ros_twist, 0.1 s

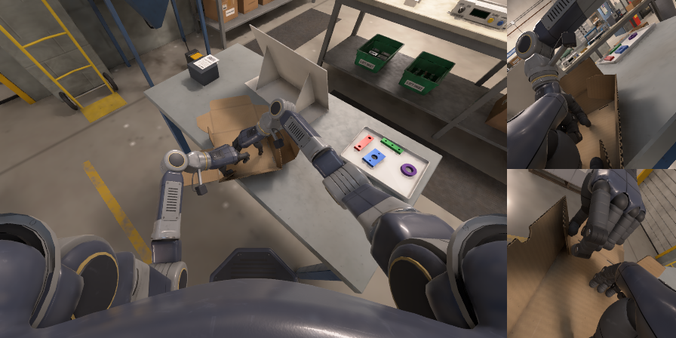R 529 20 817, 1 1 -100, -14 99 1, 79, tips 15 0 124, 21 93 125, 4 94 125, -13 94 122, -27 93 108. L 447 54 853, 19 -36 -91, -42 81 -41, 30, tips 15 -16 107, 16 -78 108, 6 -44 75, -10 -40 66, -22 -39 59. Base. Head 0 60. Camera 95 0 1454, 50 0 -87, 0 -100 0

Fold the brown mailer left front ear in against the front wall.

right_twist: {linear: {x: 0.000, y: 0.000, z: 0.000}, angular: {x: 0.00, y: 0.00, z: 0.00}}
right_gripper: {position: 0.064}
right_thumb: {thumb_x: 0.000, thumb_y: 0.000, thumb_z: 0.000}
right_index: {index_x: 0.000, index_y: 0.000, index_z: 0.000}
right_middle: {middle_x: 0.000, middle_y: 0.000, middle_z: 0.000}
right_ring: {ring_x: 0.000, ring_y: 0.000, ring_z: 0.000}
right_little: {little_x: 0.000, little_y: 0.000, little_z: 0.000}
left_twist: {linear: {x: -0.040, y: -0.022, z: -0.018}, angular: {x: -0.06, y: -0.04, z: -0.01}}
left_gripper: {position: 0.030}
left_thumb: {thumb_x: 0.000, thumb_y: 0.000, thumb_z: 0.000}
left_index: {index_x: 0.000, index_y: 0.000, index_z: 0.000}
left_middle: {middle_x: 0.000, middle_y: 0.000, middle_z: 0.000}
left_ring: {ring_x: 0.000, ring_y: 0.000, ring_z: 0.000}
left_little: {little_x: 0.000, little_y: 0.000, little_z: 0.000}
cmd_vel: {linear: {x: 0.000, y: 0.000}, angular: {z: 0.00}}
head: {pan: 0.00, tilt: 0.00}
